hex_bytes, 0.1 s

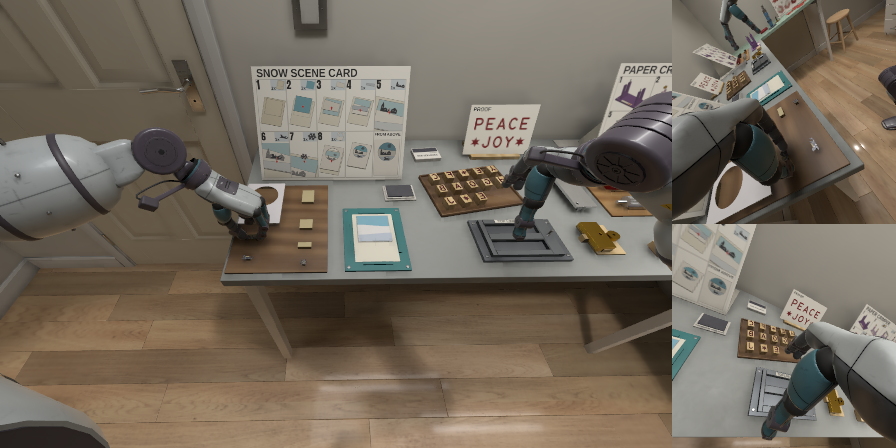R 362 400 379, 0 100 0, 29 0 96, 119, tips 21 -14 152, 30 130 154, 6 130 155. L -205 520 399, 0 100 0, -100 0 -2, 9, tips 21 -37 153, 23 -79 155, 9 -54 91. Base. Head 17 51. Camera 556, 0 77 64, 100 0 0

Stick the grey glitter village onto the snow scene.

8008008008008008000008008008008008008008008008008017FF7FC800800800F3F800800800800800800800800800800800800800800
